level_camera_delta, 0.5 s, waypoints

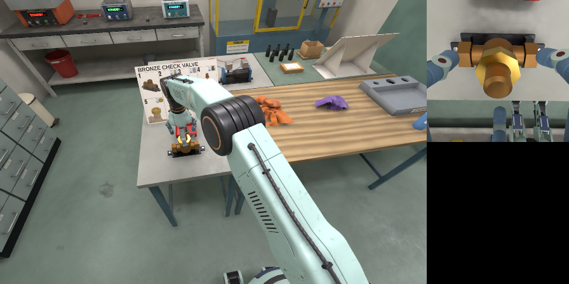R -135 614 541, 0 100 -1, 95 -1 -32, 95, tips 0 -56 147, 50 26 146, -46 30 147. Camera 1534, 0 77 63, 100 0 0

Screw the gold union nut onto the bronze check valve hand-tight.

R514399478500504500506t500498499i501502500m496499500
